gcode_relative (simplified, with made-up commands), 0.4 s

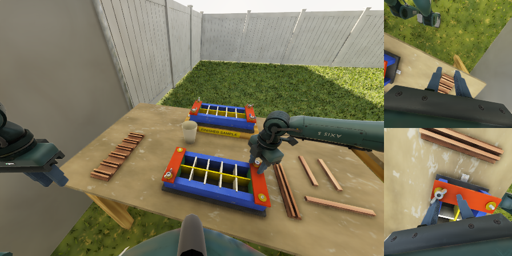R 427 -257 104, -1 -1 -100, -96 -27 1, 42. L 298 368 214, -1 0 -100, -2 100 0, 30. Base. Head 0 38. Camera 115 0 537, 79 0 -62, 0 -100 0

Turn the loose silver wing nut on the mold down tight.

T1 G91 G1 X18.5 Y-34.5 Z-0.3 A0.2 B0.0 C19.1 S41.8
